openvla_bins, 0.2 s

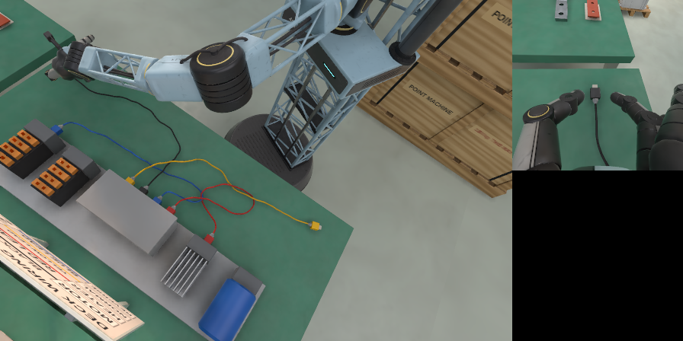R -666 -371 1003, -66 -23 72, 64 -68 36, 46, tips 0 -36 176, 30 125 156, 0 33 178, -30 123 158. Base. Camera 1825, 21 -39 -90

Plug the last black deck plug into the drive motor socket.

123 126 135 126 133 137 77 128 128 128 128 128 128 128 128 128 128 128 128 128 128 128
